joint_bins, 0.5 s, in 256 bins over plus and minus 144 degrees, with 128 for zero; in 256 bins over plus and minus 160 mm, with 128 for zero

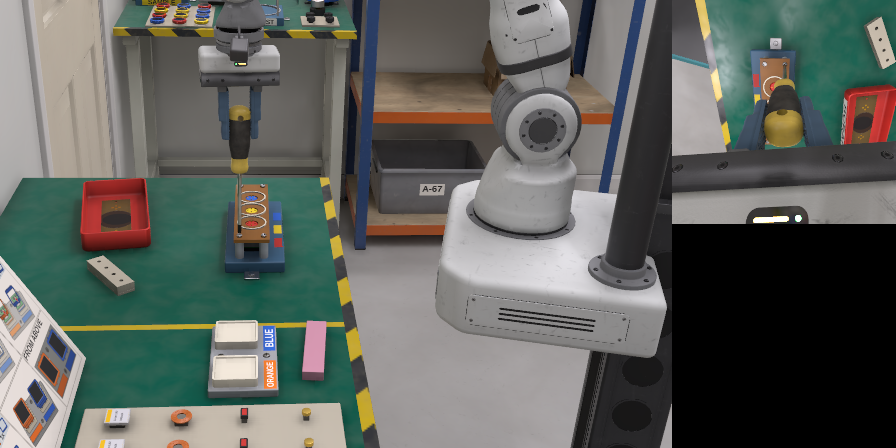R joints -10 11 117 0 51 78, 483 77 232, 0 0 -100, 93 37 1, 31. Torso joints 500. Base. Camera 135 1241 691, 15 -88 -45, -98 -19 4

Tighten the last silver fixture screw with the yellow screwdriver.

128 128 128 128 128 73 1 128 128 128 128
